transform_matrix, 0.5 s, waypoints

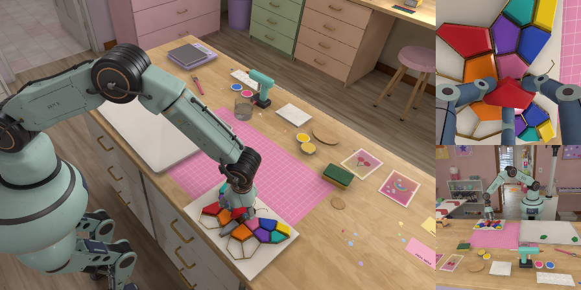R 385 -448 63, 14 10 -99, 81 -58 6, 38, tips 0 -26 146, 23 14 146, -25 14 146. Base. Camera -36 -805 891, 47 52 -71, 76 -65 2
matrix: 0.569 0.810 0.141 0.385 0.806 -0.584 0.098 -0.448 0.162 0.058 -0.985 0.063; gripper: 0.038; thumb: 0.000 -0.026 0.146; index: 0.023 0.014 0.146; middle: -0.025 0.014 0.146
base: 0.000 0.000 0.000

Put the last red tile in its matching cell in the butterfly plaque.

matrix: 0.150 0.983 0.106 0.338 0.969 -0.168 0.184 -0.547 0.198 0.075 -0.977 0.053; gripper: 0.023; thumb: 0.000 -0.018 0.144; index: 0.014 0.010 0.143; middle: -0.013 0.008 0.142
